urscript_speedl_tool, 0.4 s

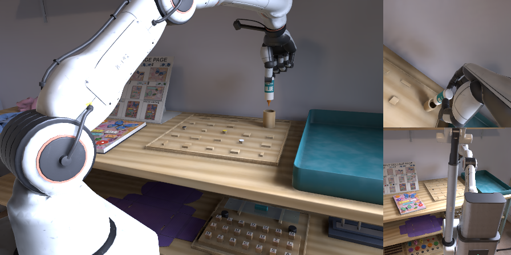R 278 181 1038, 1 100 0, 40 0 92, 14, tips 24 41 155, 25 89 156, 9 64 89, -15 61 79, -31 60 72. Base. Camera 353, -1 31 95, 100 4 0

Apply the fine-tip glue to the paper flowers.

speedl(in_tool([-0.009, 0.002, 0.017, 0.00, 0.00, 0.00]), a=5)
rq_move(255)
set_thumb([0.000, 0.000, 0.000])
set_index([0.000, 0.000, 0.000])
set_middle([0.000, 0.000, 0.000])
set_ring([0.000, 0.000, 0.000])
set_little([0.000, 0.000, 0.000])
set_base([0.000, 0.000, 0.000])
